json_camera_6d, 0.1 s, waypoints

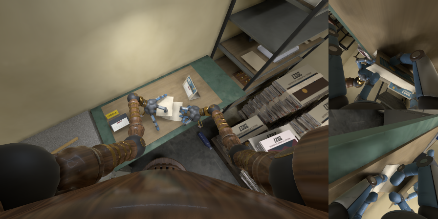R 142 56 1171, -76 19 62, -58 -62 -53, 10, tips 0 4 175, 34 0 132, 0 34 132, -34 0 132. L -4 22 1128, 76 35 55, -62 11 78, 46, tips 0 37 167, 146 0 157, 0 -28 163, -147 0 157. Camera 1100, 0 -43 -90
{"right": {"position": [0.142, 0.056, 1.171], "rotation": [-0.283, 0.764, -0.580, -0.582, -0.618, -0.528], "gripper": 0.010, "thumb": [0.000, 0.004, 0.175], "index": [0.034, 0.000, 0.132], "middle": [0.000, 0.034, 0.132], "ring": [-0.034, 0.000, 0.132]}, "left": {"position": [-0.004, 0.022, 1.128], "rotation": [-0.209, 0.930, -0.303, -0.620, 0.114, 0.776], "gripper": 0.046, "thumb": [0.000, 0.037, 0.167], "index": [0.146, 0.000, 0.157], "middle": [0.000, -0.028, 0.163], "ring": [-0.147, 0.000, 0.157]}}

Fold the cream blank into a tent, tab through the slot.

{"right": {"position": [0.141, 0.057, 1.171], "rotation": [-0.283, 0.760, -0.585, -0.587, -0.620, -0.522], "gripper": 0.037, "thumb": [0.000, -0.022, 0.188], "index": [0.034, 0.000, 0.132], "middle": [0.000, 0.034, 0.132], "ring": [-0.034, 0.000, 0.132]}, "left": {"position": [-0.006, 0.024, 1.136], "rotation": [-0.195, 0.928, -0.318, -0.604, 0.142, 0.785], "gripper": 0.042, "thumb": [0.000, 0.037, 0.167], "index": [0.146, 0.001, 0.157], "middle": [0.000, -0.025, 0.163], "ring": [-0.146, 0.000, 0.157]}}
